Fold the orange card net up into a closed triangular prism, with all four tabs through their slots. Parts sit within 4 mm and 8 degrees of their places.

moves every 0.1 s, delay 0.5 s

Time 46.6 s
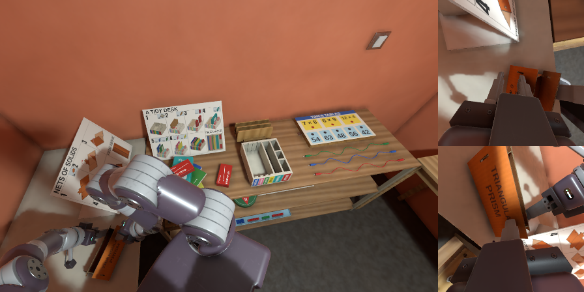C552 R396720299422562493438425521000e432615306 L374723305508593537598499481031e402617252

R496501501
R495501501
R495501500
R495501500
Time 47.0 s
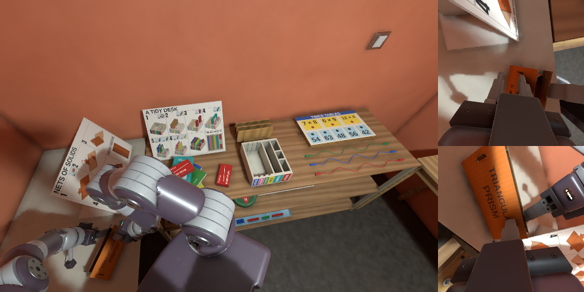C552 R393720299422562493438424521000e432615306 L374723305508593537598499481031e402617252

R496501500
R495501500
R495502500
R495502500
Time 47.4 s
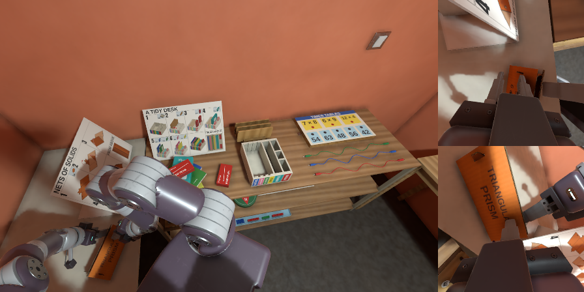C552 R391721299422562493438424521000e431616306 L374723305508593537598499481031e402617252

R501499499 L501499499500500500500
hold
R500499499
hold
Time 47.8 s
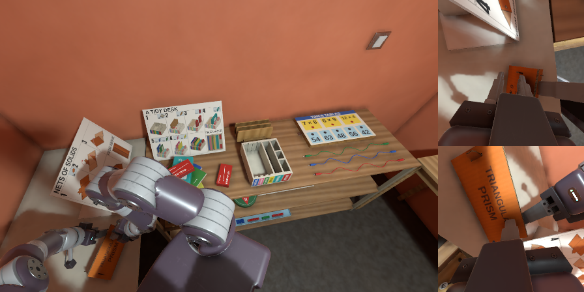C552 R389722300422562493438424521000e431617305 L374723305507593537598500481031e402617252

hold
hold
R508494499 L496488497
R517488500500500500540 L491476493
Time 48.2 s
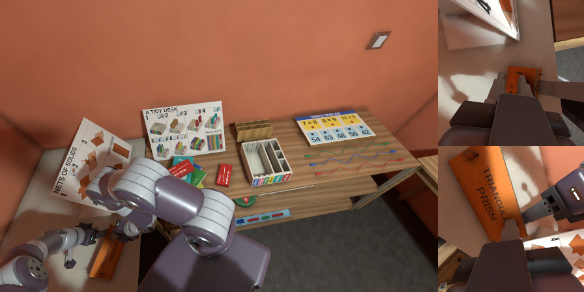C552 R389722300422562493438424521000e431617305 L374723305507593537598500481031e402617252

R526483503500500500540 L489468484
R531480507500500500540 L491467473500500500540
R533480512500500500540 L495469465500500500540
R531482515500499501540 L499474461500500500540
R525485515500499501518 L501480464500500500527
R518488512500500500500 L502486471
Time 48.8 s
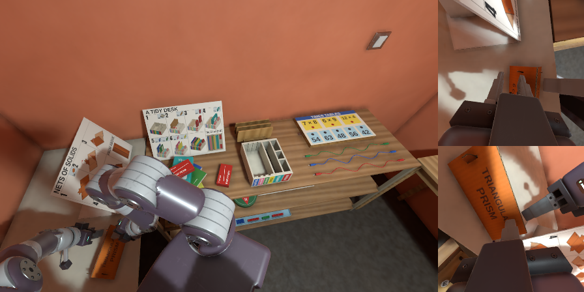C552 R393720300422562493438424521006e432615306 L372718304507593537598500481032e401612250

R511494506 L501492484
R504498501 L500497494
R500499500
hold
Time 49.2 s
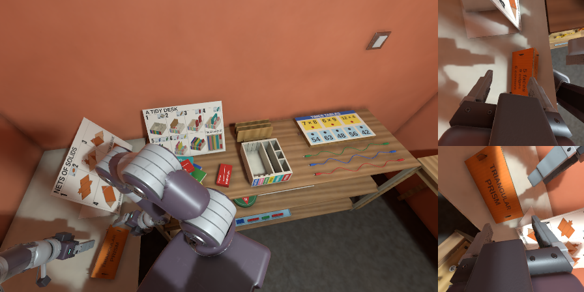C552 R406711305422562493438424520086e439608317 L369705290506592538598501482076e399597242

hold
hold
hold
hold
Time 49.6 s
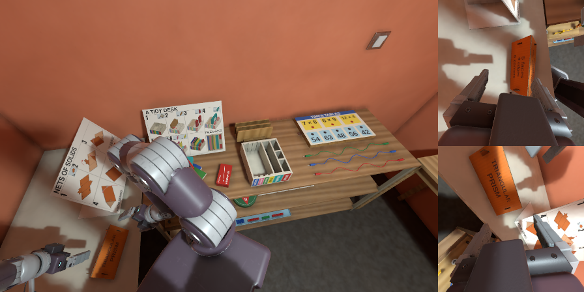C552 R411708309422562493438424520094e443605323 L369701282506592537598501482094e399592237

hold
hold
hold
hold
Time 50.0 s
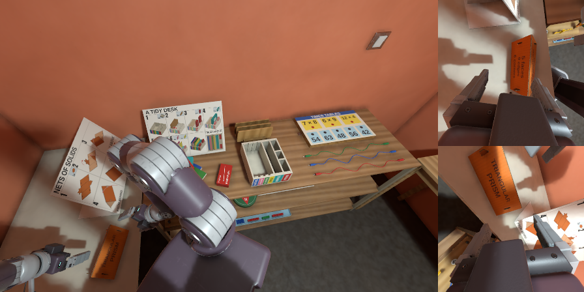C552 R411708309422562493438424520094e443605323 L370701282507593537598500482094e400592237

hold
hold
hold
hold
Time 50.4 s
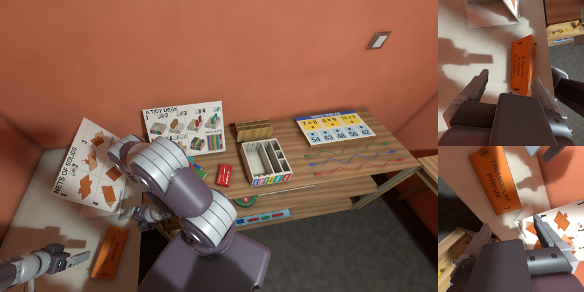C552 R411708309422562493438424520094e443605323 L370702282507593537598500482094e400592237

done
